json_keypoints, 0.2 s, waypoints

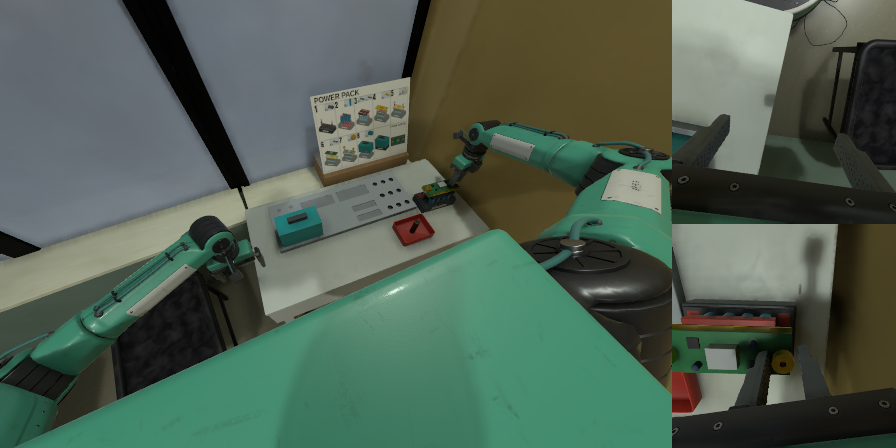R 505 -722 851, 0 0 -100, 11 -99 0, 29. L 473 122 845, 0 0 -100, 0 100 0, 110. Base. Camera 120 -32 1494, 50 -22 -83, -41 -91 0
{"right": {"points": [505.6, -722.8, 971.4, 502.6, -698.0, 851.4, 508.0, -747.0, 851.3]}, "left": {"points": [473.7, 121.2, 965.0, 473.3, 186.5, 845.1, 473.3, 56.5, 844.8]}, "base": [0.0, 0.0, 0.000]}

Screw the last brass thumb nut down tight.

{"right": {"points": [504.3, -721.8, 973.2, 494.8, -699.2, 853.1, 514.7, -744.4, 853.2]}, "left": {"points": [472.9, 122.7, 965.2, 472.8, 187.8, 845.3, 472.8, 57.8, 845.2]}, "base": [0.0, -0.2, -0.001]}
